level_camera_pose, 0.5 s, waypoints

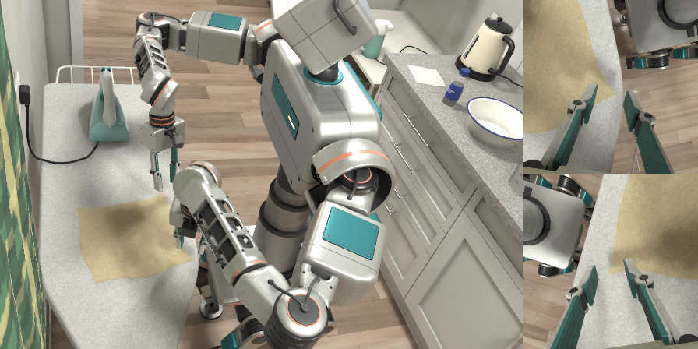R -60 1013 1035, 15 98 -15, -71 0 -70, 40. L 27 1013 832, 3 98 21, 99 0 -16, 41. Camera 1952, 13 67 73, 98 -19 0
R485753509515598485429500430040 L507753458503598521599500484041

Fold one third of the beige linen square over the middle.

R485764509 L507764458503598521599500484041
